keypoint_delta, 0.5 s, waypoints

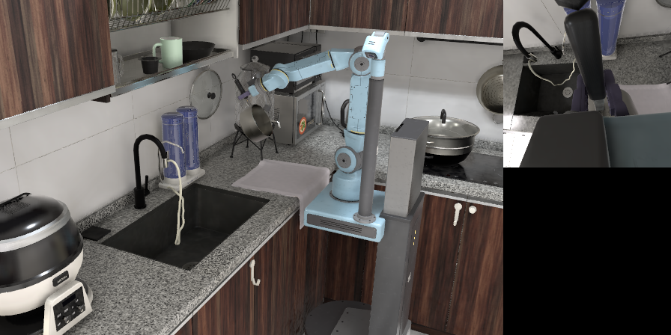R -39 589 2264, -81 52 28, 33 -1 95, 22. Base. Camera 1032, 0 37 93, 100 0 0

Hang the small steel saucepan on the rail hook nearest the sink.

R500499498508500522494501481 B500490500
